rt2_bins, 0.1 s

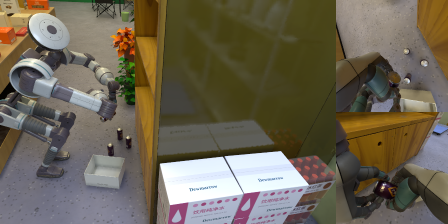R 494 208 426, 16 42 -89, 62 -75 -24, 51, tips 21 25 153, 30 96 155, 6 97 154. L 528 235 433, 1 -66 -76, 35 -70 62, 50, tips 21 -23 153, 30 -93 154, 6 -94 154. Base. Camera 804 -1531 1657, 11 82 -56, 99 -8 7

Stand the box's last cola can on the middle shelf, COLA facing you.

0 127 128 128 128 128 128 177 127 118 131 129 135 130 128 132 129 128 128 128 128 128 128 180 128 128 128 128 128 128 128 128 128 128 128 128
